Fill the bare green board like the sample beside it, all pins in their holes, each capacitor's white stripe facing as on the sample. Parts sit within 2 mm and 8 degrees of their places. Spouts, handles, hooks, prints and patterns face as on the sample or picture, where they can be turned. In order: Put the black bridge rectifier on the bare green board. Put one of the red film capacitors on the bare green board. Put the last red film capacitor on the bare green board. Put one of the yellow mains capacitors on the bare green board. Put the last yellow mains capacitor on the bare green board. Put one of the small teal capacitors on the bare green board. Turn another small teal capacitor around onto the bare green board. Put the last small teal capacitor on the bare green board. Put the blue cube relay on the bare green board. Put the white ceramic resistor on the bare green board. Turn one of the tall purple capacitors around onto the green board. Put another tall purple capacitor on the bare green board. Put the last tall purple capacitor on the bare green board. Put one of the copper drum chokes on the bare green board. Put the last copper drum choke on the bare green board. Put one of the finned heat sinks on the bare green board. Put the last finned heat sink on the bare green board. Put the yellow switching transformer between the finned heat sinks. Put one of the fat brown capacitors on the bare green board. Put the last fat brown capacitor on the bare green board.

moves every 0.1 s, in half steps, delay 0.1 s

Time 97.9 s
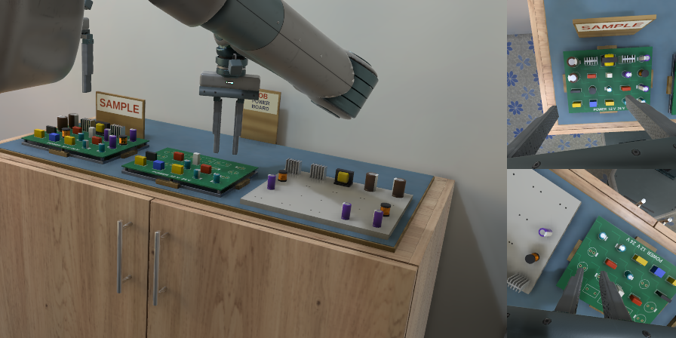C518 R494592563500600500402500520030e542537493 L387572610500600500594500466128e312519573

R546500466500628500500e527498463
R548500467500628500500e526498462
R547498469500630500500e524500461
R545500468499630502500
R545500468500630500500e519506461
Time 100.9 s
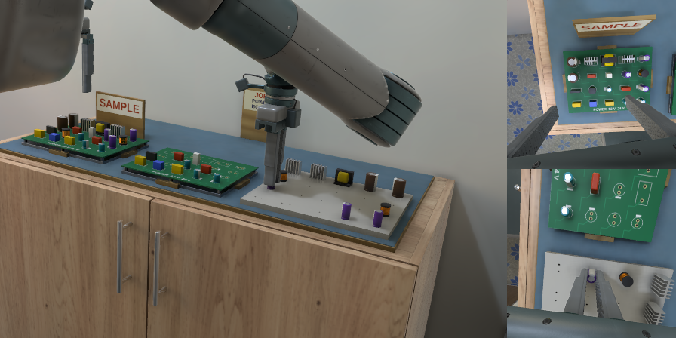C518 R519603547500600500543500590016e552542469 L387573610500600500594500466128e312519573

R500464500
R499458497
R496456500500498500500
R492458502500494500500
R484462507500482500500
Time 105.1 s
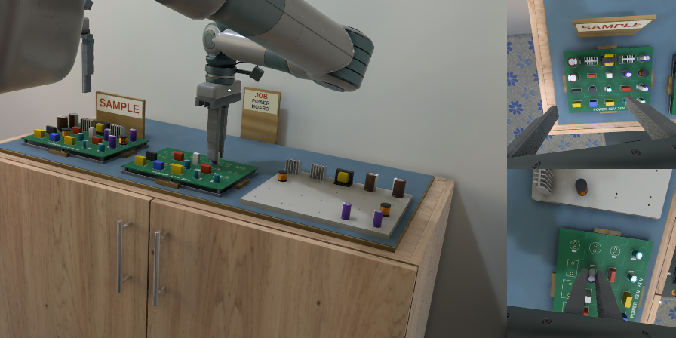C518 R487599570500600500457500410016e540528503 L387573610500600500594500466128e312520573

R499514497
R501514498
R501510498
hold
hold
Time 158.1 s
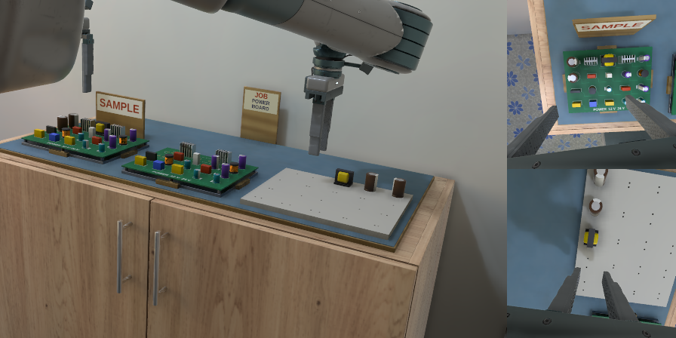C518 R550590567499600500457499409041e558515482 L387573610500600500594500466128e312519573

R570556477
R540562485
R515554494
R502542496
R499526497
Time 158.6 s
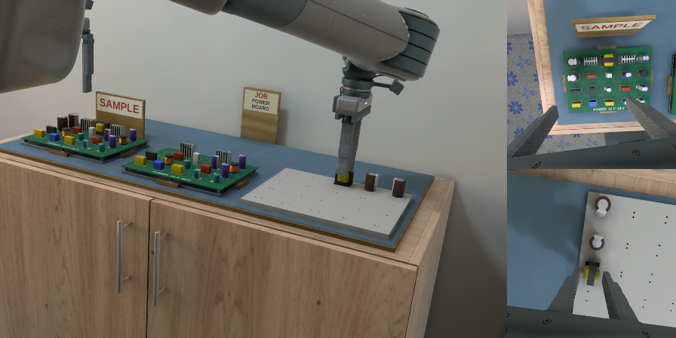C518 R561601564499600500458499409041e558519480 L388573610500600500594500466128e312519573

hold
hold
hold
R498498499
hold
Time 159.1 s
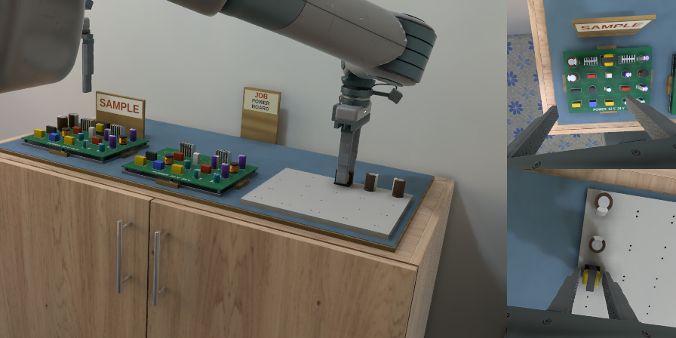C518 R561603564500600500457500410041e558520480 L388573610500600500594500466128e312519573

hold
hold
R498496499
hold
hold
R496498498500500500484
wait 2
R498498499
R498490499
R498478499
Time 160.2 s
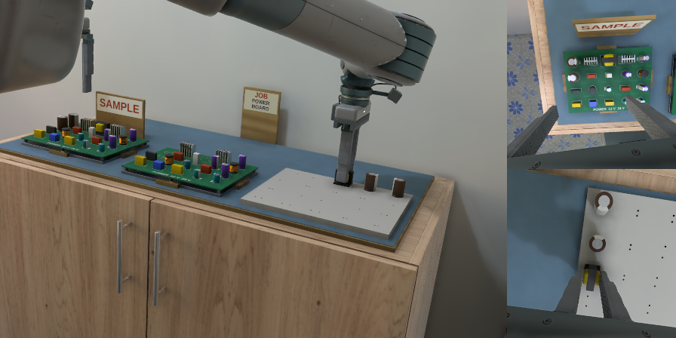C518 R561603564500600500457500410029e558520480 L388573610500600500594500466128e312519573

R498458499
R499436497
R494414499
R483392502e511454506
R457388508e506454515
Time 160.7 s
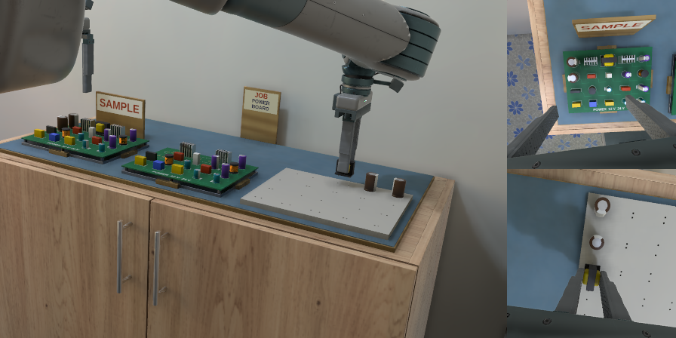C518 R561594564500600500457500410029e560515479 L388573610500600500594500466128e312519573

R424396518e498460524
R392420525e487476541
R368446532e476488555
R355468534
R348484535
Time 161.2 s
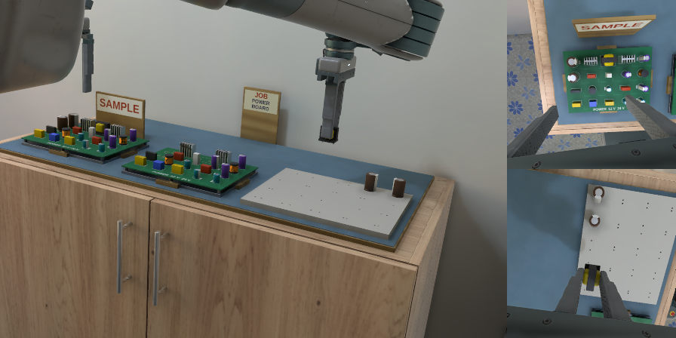C518 R545578568500600500457500410029e558510485 L388573610500600500594500466128e312520573

R347492537
R345494536
R346496534
R345496536
R348500535
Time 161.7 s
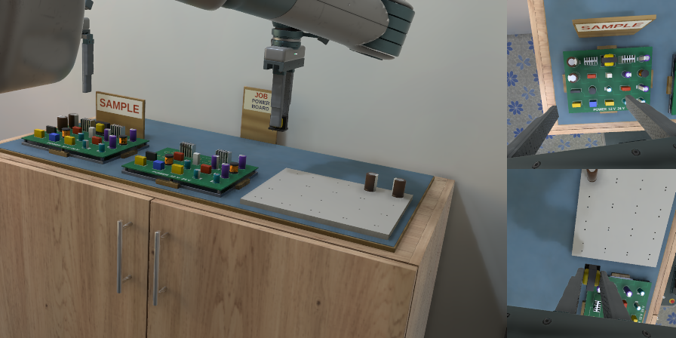C518 R516576575500600500457500410029e549513499 L387573610500600500594500466128e312519573

R347502537e426512585
R350512536
R355526534
R380548527
R420576517
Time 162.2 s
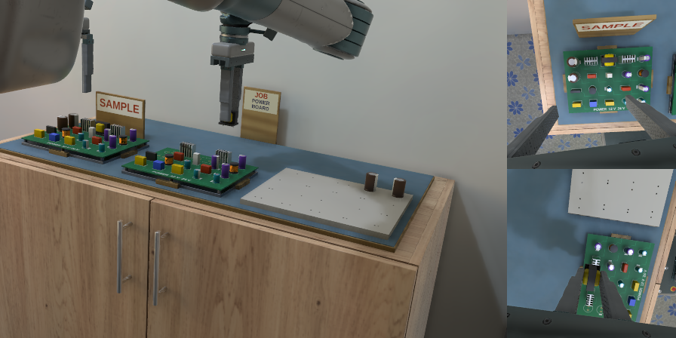C518 R487579583500600499457499410029e534517514 L387573610500600500594500466128e312520573

R459590507
R485592498
R497576496
R500556496
R501536498
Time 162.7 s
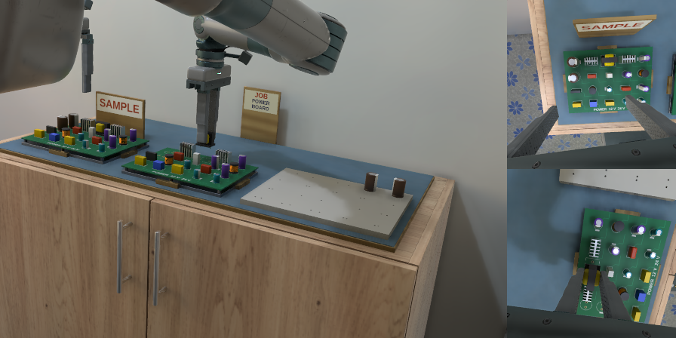C518 R480594584500600499457499410029e529524515 L387573610500600500594500466128e312520573

hold
hold
hold
hold
hold
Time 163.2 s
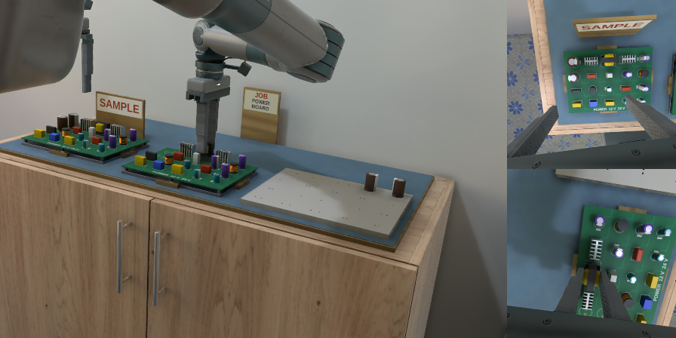C518 R480598584500600500457500410029e529527514 L387573610500600500594500466128e312520573

hold
hold
R502498496
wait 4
R499500497
R499504497
R499508497
R502510496
R502512496
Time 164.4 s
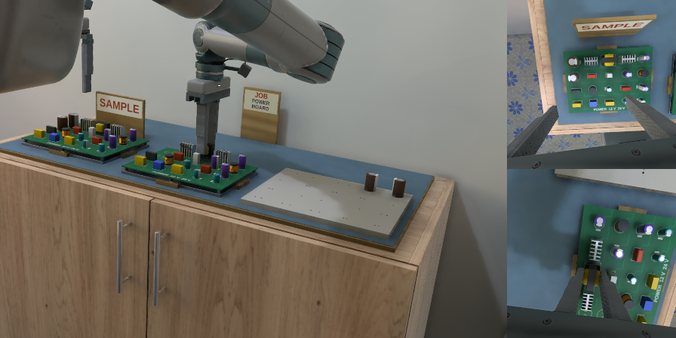C518 R480599584500600500457500410029e529527514 L387573610500600500594500466128e312520573

R502514496
R500512496
hold
R499502497
hold
hold
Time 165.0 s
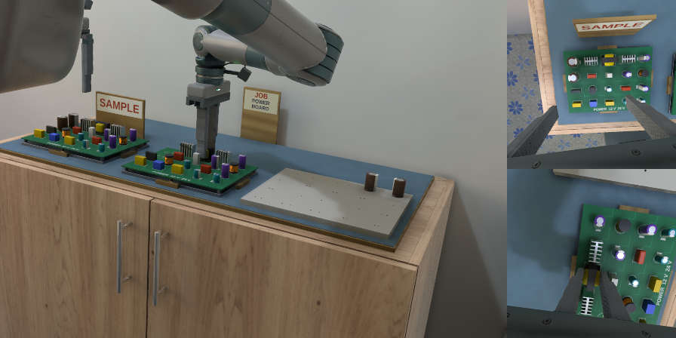C518 R480601584500600500457500410029e528528514 L387573610500600500594500466128e312520573

R501502498500500500510
hold
hold
hold
R499490497
R499476497
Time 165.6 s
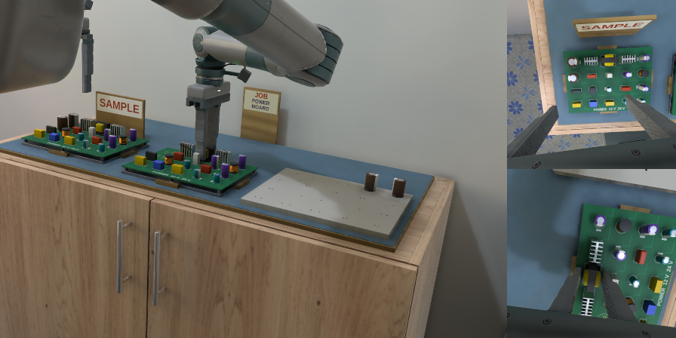C518 R480602584500600500457500410039e528529514 L387573610500600500594500466128e312520573

R502456496
R507436495
R529430489e526462494
R564436478e548458474
R601452466
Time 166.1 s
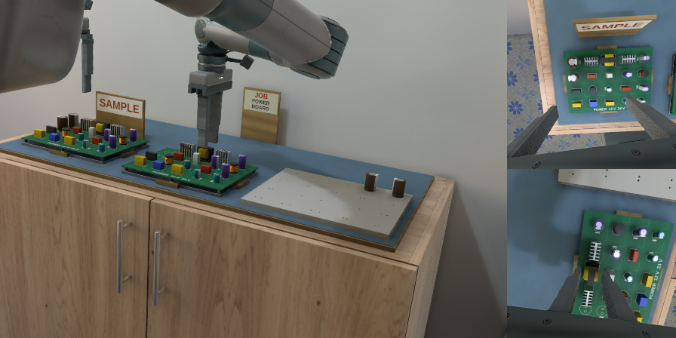C518 R482593584500600500458500409039e530525514 L387573610500600500594500466128e312520573

R628470459
R641482455
R645492452
R648496451
R648498451
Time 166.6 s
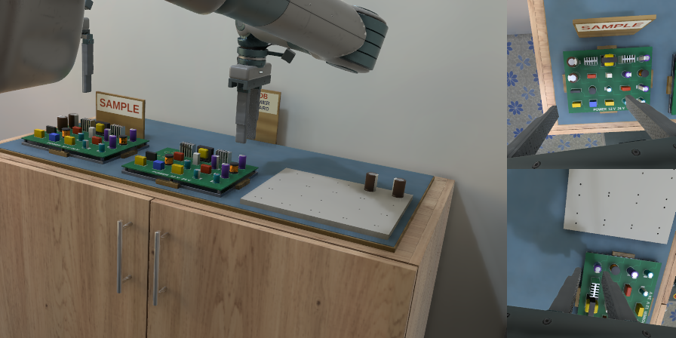C518 R506588576500600500457500410039e544519502 L387573610500600500594500466128e312519573

R648498451
R648498451
R649498450e546478429
R649498450
R648498451
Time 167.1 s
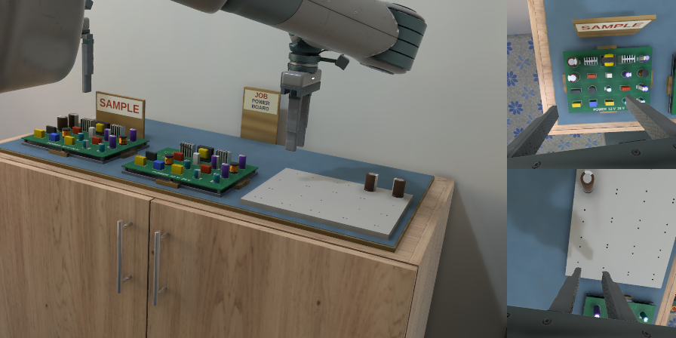C518 R534588568500600500458500409039e555517487 L387573610500600500594500466128e312519573

R648498451
R648498451
R648498451
R648500451
R648504451
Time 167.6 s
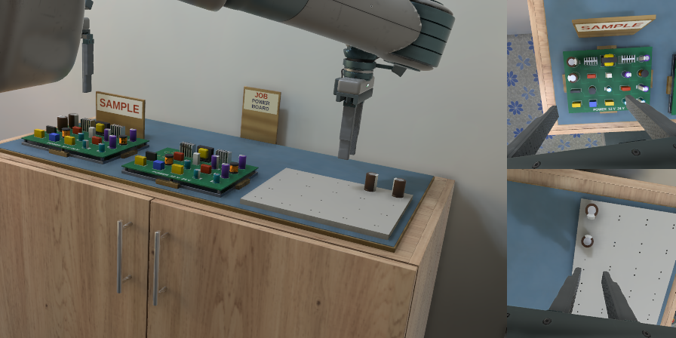C518 R563588559499600500457499409039e562513475 L388573610500600500594500466128e312519573

R639516455e507492483
R626530458
R595544468
R560554478
R529556489
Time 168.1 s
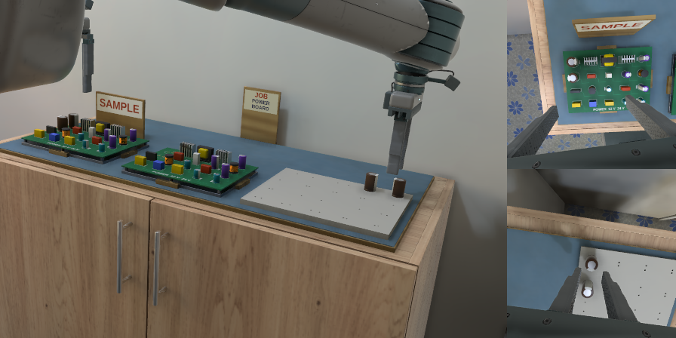C518 R587593551499600500457499410039e564512470 L388572610500600500594500466128e312519573

R510546494
R502532496
hold
hold
hold
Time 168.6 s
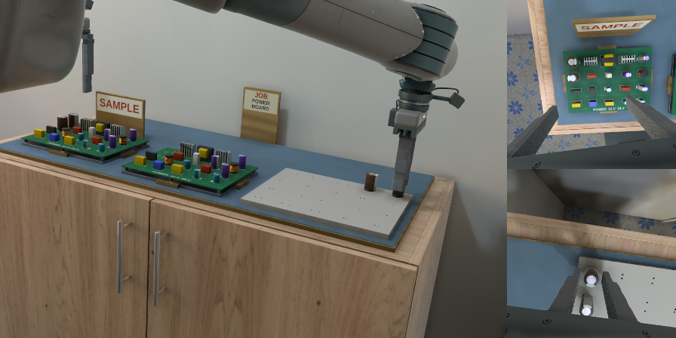C518 R590601550500600500457500409039e562516471 L388572610500600500594500466128e312519573

hold
hold
hold
R496496500
hold
R496496500
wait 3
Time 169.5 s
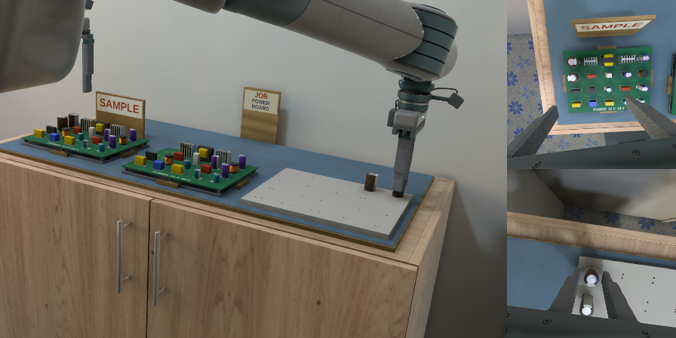C518 R589601551500600500457500410039e562516471 L388573610500600500594500466128e312519573

R498498499500500500483
hold
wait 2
R496490498
R496476498500500500496
R498454499
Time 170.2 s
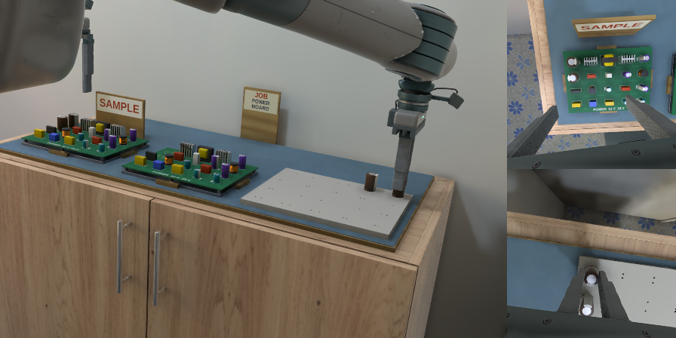C518 R589601551500600499457499410025e562516472 L388573610500600500594500466128e312519573

R498432499
R480420503
R449418510
R411430520
R380448527e499484513
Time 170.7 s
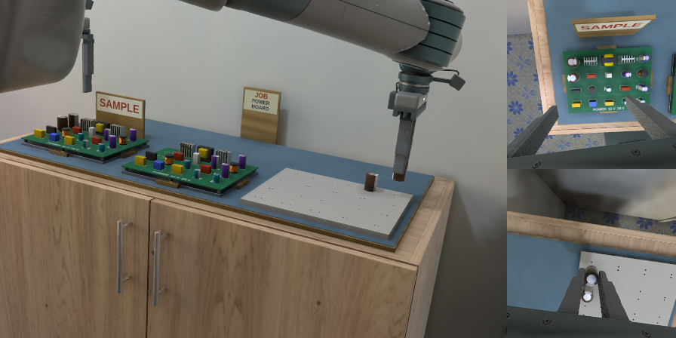C518 R586589552500600500457500410025e564511469 L388572610500600500594500466128e312519573

R358468534
R347482537
R342492538
R340496537
R340498537
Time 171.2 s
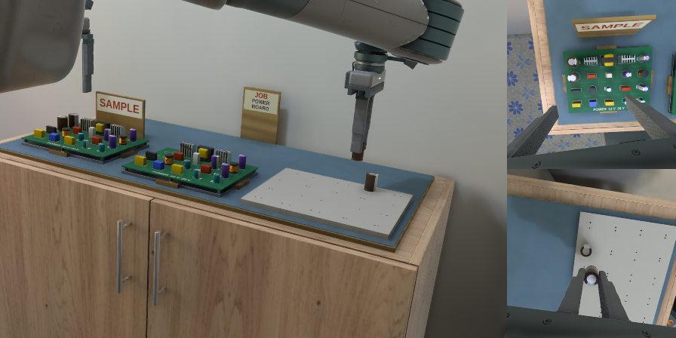C518 R559584559500600500457500410025e562511474 L388573610500600500594500466128e312519573

R340498537e469516565
R340498537
R342498538
R341498540
R342498538
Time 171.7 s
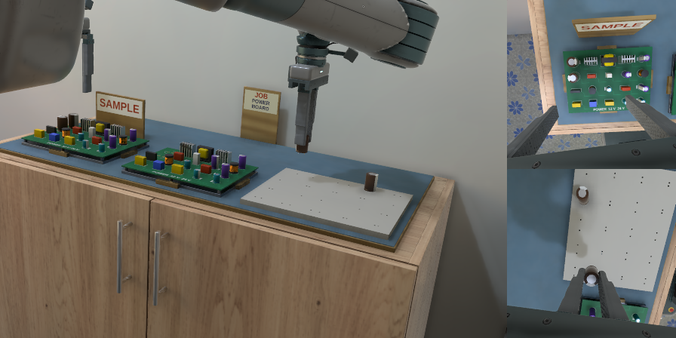C518 R532584565500600500457500410025e558514484 L388573610500600500594500466128e312519573

R340498537
R342498538
R342498538e426516592
R342498538e419514593
R342496538e413512591
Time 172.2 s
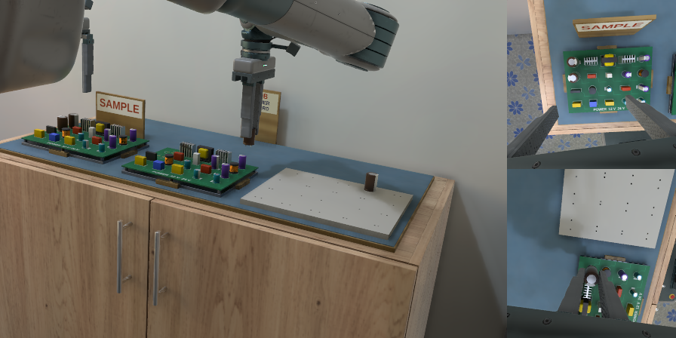C518 R499584574500600499457499410025e543518504 L387573610500600500594500466128e312519573

R342496538e407512590
R343500537502500501500
R343504537
R353514535
R368526532
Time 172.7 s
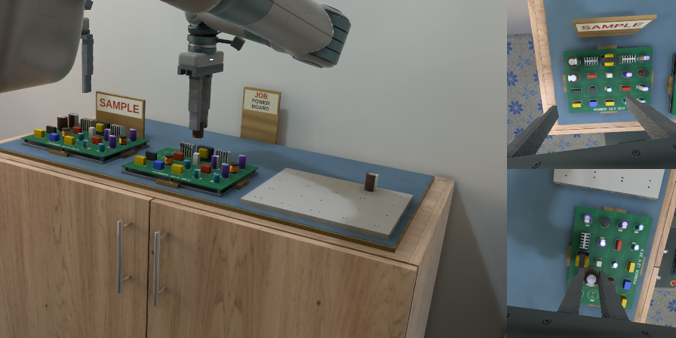C518 R472584580500600499457500410025e529520517 L387573610500600500594500466128e312519573

R398542524
R433554513
R468556505
R488548500
R498532499
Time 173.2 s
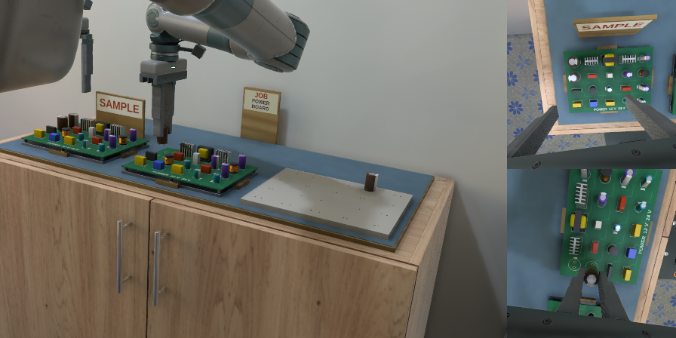C518 R453593585500600500457500410025e513527525 L387573610500600500594500466128e312519573

hold
hold
hold
hold
hold
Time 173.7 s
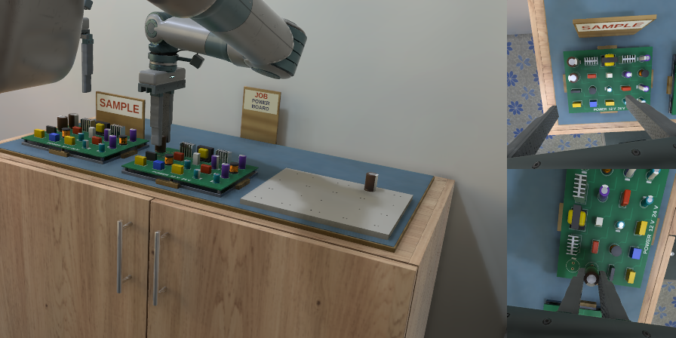C518 R453596585500600500457500410025e513528525 L387573610500600500594500466128e312519573

hold
hold
R505498496
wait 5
R501500498
R501504498
R501508498
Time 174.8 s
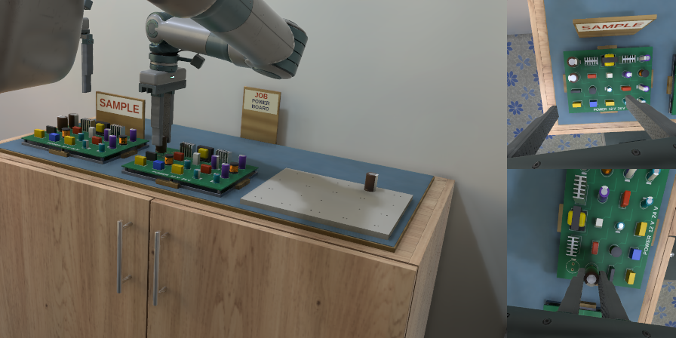C518 R453596585500600500457500410025e513528524 L387573610500600500594500466128e312519573

R501512498
R502512496
R502514496
R502510496
hold
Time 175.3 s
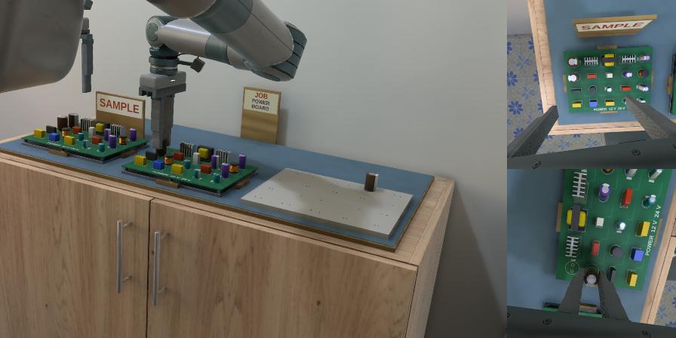C518 R453599585500600500457500410025e513529524 L387573610500600500594500466128e312519573

hold
R499502497500500500514
hold
hold
R501488498
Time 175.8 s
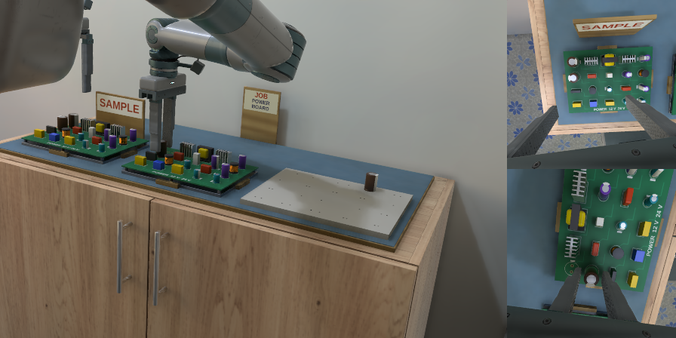C518 R453600585500600500457500410039e513530524 L387573610500600500594500466128e312519573

R502474496
R502452496
R502432496e507462513
R511412497500496500500
R526394494500492500500
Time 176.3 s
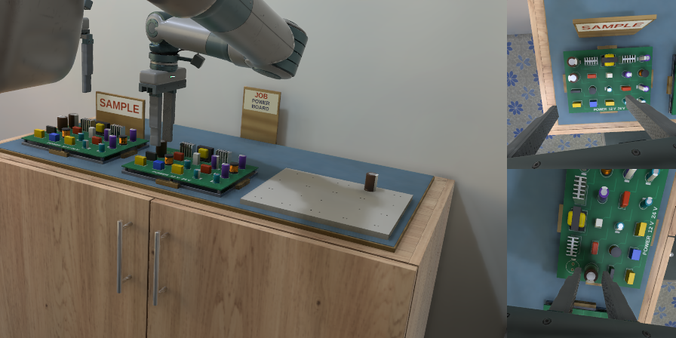C518 R453595585500600500457500410039e514527525 L387573610500600500594500466128e312519573

R556398485500480500500
R589410476500468500500
R616436468500456500500
R633458466500450500500
R641478464498448499500
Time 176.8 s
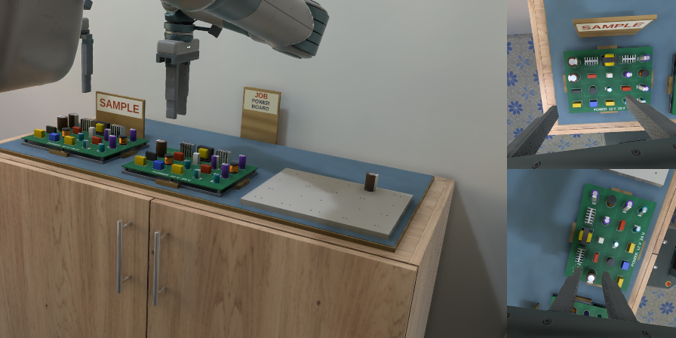C518 R467576582500600500474500404039e528516520 L387573610500600500594500466128e312519573

R646490464498448499500
R647496462498448499500
R647496462500446500500e583476420
R647498462500446500500
R647498462500446500500
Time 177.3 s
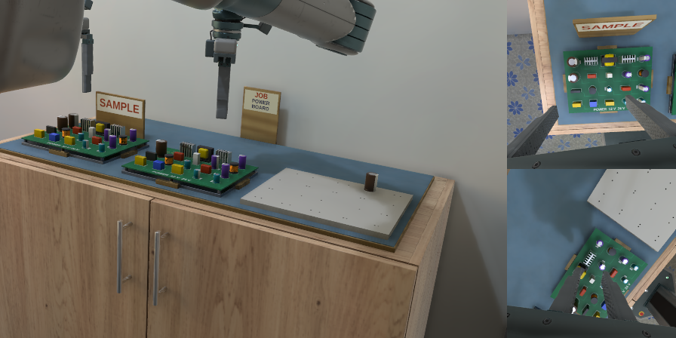C518 R491575577500600500504500400039e541513508 L387573610500600500594500466128e312519573

R647498462500448500500
R647498465500448500500
R646498464500448500500
R646498464500446500500
R646498464500446500500
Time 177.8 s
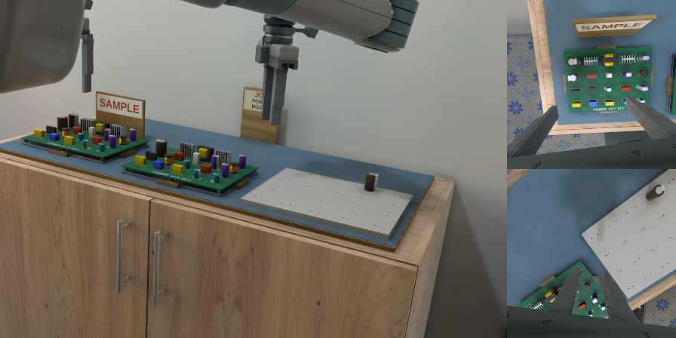C518 R522575570500600500542500409039e556508489 L387573610500600500594500466128e312520573

R646498464501446498500
R646498464501446498500e530478446
R647498462501446498500
R647502462500446500500
R644510463500448500500
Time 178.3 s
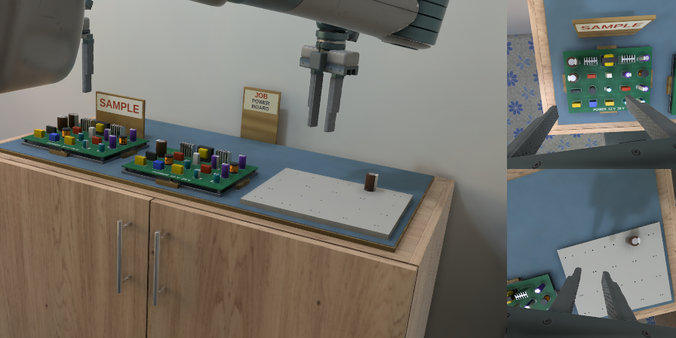C518 R547575564500600500568500427039e561505480 L388572610500600500594500466128e312519573

R635530467501454498500
R619556470501464498500
R590582477
R555602483501488498500
R525602491
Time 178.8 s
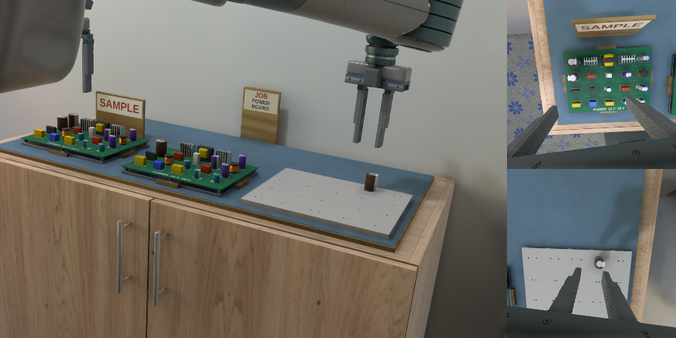C518 R574584558499600500586501449039e563508474 L388572610500600500594500466128e312519573

R507594495
R501572498
R498552499
R498530499
hold
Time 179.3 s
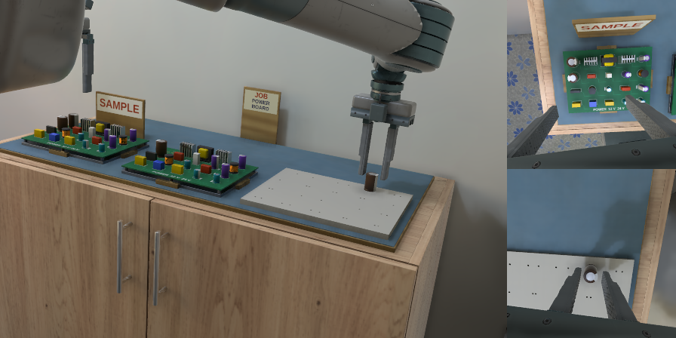C518 R576599557500600500587500451039e562514475 L388573610500600500594500466128e312519573

hold
hold
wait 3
R496498500
hold
hold
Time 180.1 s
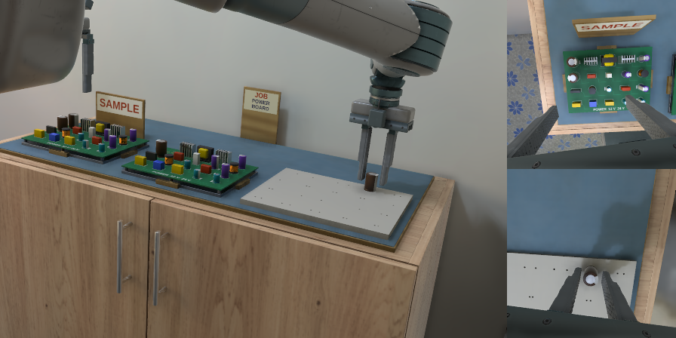C518 R575601557500600500587500451039e561515475 L388573610500600500594500466128e312519573

hold
R496496498
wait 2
R499496497500500500483
R498498499
hold
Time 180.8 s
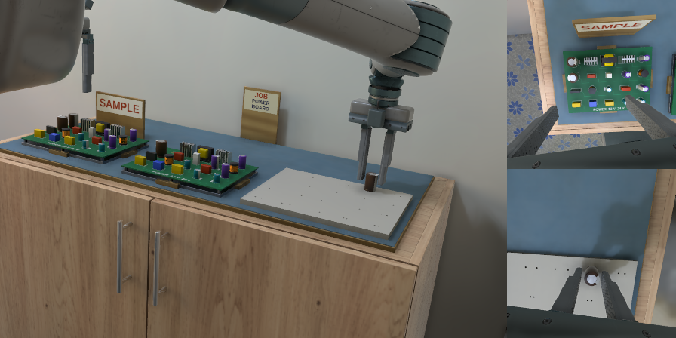C518 R575601557500600500587500451025e561515475 L388573610500600500594500466128e312519573

R498488499e500490509
R498474499500500500496
R498452499
R494434499
R472422505
